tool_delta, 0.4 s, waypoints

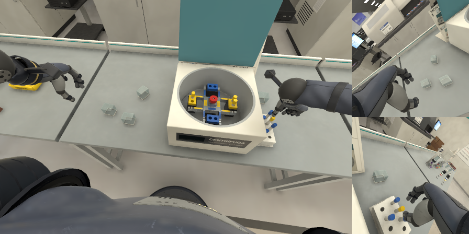R 433 525 347, 0 100 -1, 92 0 39, 28, tips 15 25 124, 24 69 125, 6 69 125, -10 40 66, -22 39 59. L -342 386 342, 0 100 0, -6 0 -100, 44, tips 15 -17 124, 24 -76 126, 7 -76 125, -10 -40 66, -21 -39 59. Base. Camera 665, 0 85 53, 100 0 0

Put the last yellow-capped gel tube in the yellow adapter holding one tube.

R501500542500501499501t500500500i500499500m500500500r500500500l500500500 L500500500500500500499t500500500i500500500m500501500r500500500l501500500
